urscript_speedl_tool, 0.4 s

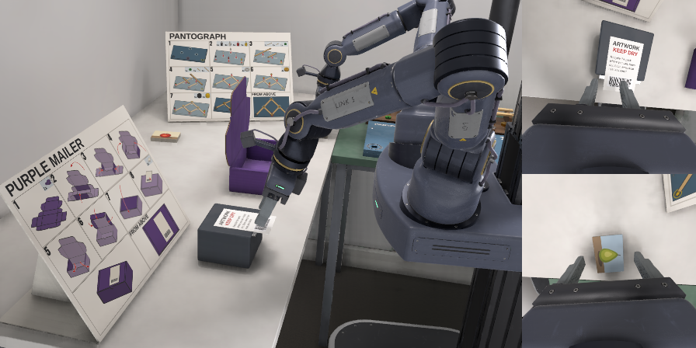R 201 634 1773, -17 98 2, 9 0 100, 92. L 27 558 1025, -32 93 17, 15 -13 98, 41. Base. Camera 677, 2 42 91, 100 -4 0

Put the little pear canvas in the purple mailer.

speedl(in_tool([-0.008, 0.000, 0.060, 0.00, 0.00, -0.01]), a=5) # right
rq_move(75) # right
speedl(in_tool([0.000, 0.000, 0.000, 0.00, 0.00, 0.00]), a=5) # left
rq_move(161) # left
set_base([0.000, 0.000, 0.000])
